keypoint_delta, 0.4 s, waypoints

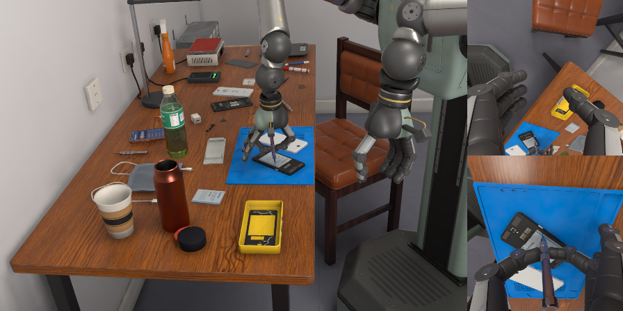R 55 704 1248, 0 100 9, -100 0 0, 5, tips 0 -13 129, 23 81 144, 0 10 131, -23 81 144. L 245 554 862, -16 98 -8, -90 -18 -40, 52, tips 0 36 145, 23 -34 146, 0 -34 146, -23 -34 146. Base. Camera 770, -4 49 87, 100 8 0

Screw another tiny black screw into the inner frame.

R499509500498499499508499503t500522482i500501500m500467470r500501500 L500500500505501502497499498t500500500i500500500m500500500r500500500 B500500500
